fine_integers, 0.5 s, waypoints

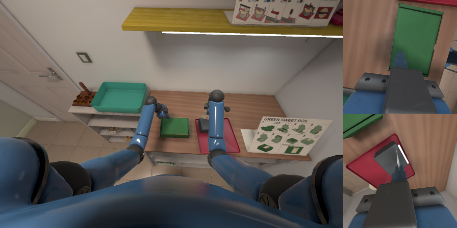R 573 -240 1058, 19 -11 -97, 96 -20 21, 0. L 566 54 986, 8 -45 -89, -100 -2 -7, 0. Base. Camera 102 4 1735, 55 3 -83, 5 -100 0
57273,-24009,105786,22825,18357,1222,39,56559,5379,98608,19927,-19809,5577,0,0,0,0

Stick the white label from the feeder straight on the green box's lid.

56081,-20744,105465,27934,11827,4098,372,56510,5388,98638,19927,-19811,5582,25,-12,2,1
